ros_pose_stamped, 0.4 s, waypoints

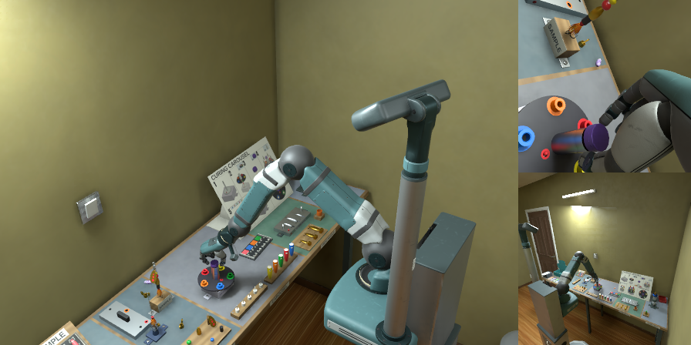R 648 85 124, 12 -22 -97, 89 45 0, 23, tips 15 20 124, 15 73 125, 6 43 74. Base. Camera -366 1065 1317, 54 -67 -51, -79 -61 -4
pose: {position: {x: 0.6485, y: 0.0853, z: 0.1238}, orientation: {x: 0.521, y: 0.844, z: -0.065, w: 0.110}}
gripper: {position: 0.0228}
thumb: {thumb_x: 0.0151, thumb_y: 0.0204, thumb_z: 0.1241}
index: {index_x: 0.0149, index_y: 0.0732, index_z: 0.1250}
middle: {middle_x: 0.0065, middle_y: 0.0433, middle_z: 0.0744}
base: {forward: 0.0000, left: 0.0000, turn_left: 0.000}

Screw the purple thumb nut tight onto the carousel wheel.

pose: {position: {x: 0.6477, y: 0.0847, z: 0.1245}, orientation: {x: 0.519, y: 0.845, z: -0.067, w: 0.112}}
gripper: {position: 0.0173}
thumb: {thumb_x: 0.0151, thumb_y: 0.0244, thumb_z: 0.1241}
index: {index_x: 0.0149, index_y: 0.0692, index_z: 0.1250}
middle: {middle_x: 0.0057, middle_y: 0.0440, middle_z: 0.0739}
base: {forward: -0.0002, left: 0.0000, turn_left: 0.000}
